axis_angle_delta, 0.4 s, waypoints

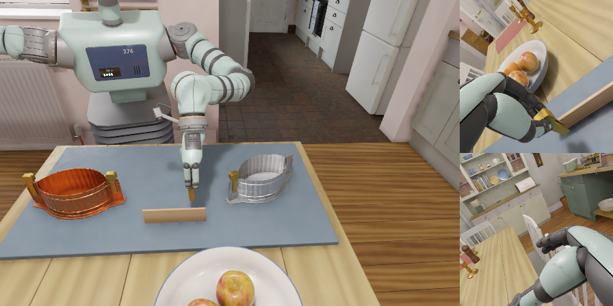R 453 -313 342, 74 55 -38, 57 -82 -7, 81, tips 13 -10 103, 18 89 104, 3 90 105. L 687 133 128, -1 -5 -100, -100 10 0, 8, tips 13 -29 104, 17 -50 105, 4 -49 105. Base. Camera 1166 67 562, -76 25 -59, 30 95 3

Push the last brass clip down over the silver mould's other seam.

right position: 0.0 0.0 0.0; rotation: -0.49 -0.87 0.01 0.1
left position: -1.2 4.9 4.8; rotation: -0.08 -0.10 0.99 3.0; gripper: 0.0; thumb: 0.1 -1.3 -0.5; index: -0.1 0.9 -0.4; middle: 0.0 0.5 -0.3
base: 0.0 0.0 0.0
